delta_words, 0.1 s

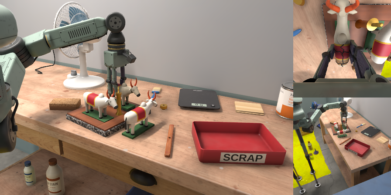R -105 322 919, 0 100 0, -62 0 -78, 38. Base. Camera 417, 1 36 93, 100 -2 0

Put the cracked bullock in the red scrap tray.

R right 14 up 26 ccw 2 close 8
